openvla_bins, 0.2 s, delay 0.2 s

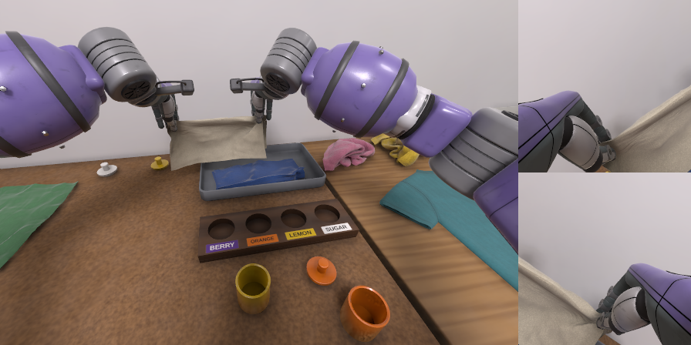R -2 -140 536, -7 57 82, -18 -81 55, 0, tips 14 46 124, 22 55 126, 4 56 125, -13 48 122. L -207 -117 503, -7 58 81, 19 81 -56, 0, tips 16 -38 124, 21 -50 125, 4 -45 124, -13 -47 122. Base. Head -12 35. Camera 365, 0 -81 -58

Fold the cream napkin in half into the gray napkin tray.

146 124 140 137 128 130 1 128 128 128 128 128 128 128 128 128 128 128 128 146 124 140 137 127 129 0 128 128 128 128 128 128 128 128 128 128 128 128 128 128 128 128 128
